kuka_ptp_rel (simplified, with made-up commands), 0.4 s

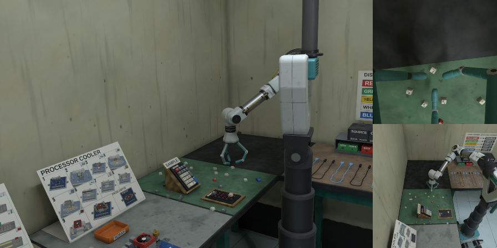R joints 52 75 -91 106 68 -57 -95, 411 -468 16, -1 1 -100, -67 74 1, 40, tips 0 -27 167, 23 13 167, -23 13 168. Torso joints 505. Base. Camera -156 1266 724, 42 -88 -24, -91 -42 -6

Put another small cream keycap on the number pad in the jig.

PTP_REL {A1 1.20, A2 -1.51, A3 -3.13, A4 -3.93, A5 0.86, A6 2.78, A7 -0.32}
GRIP(40.0)
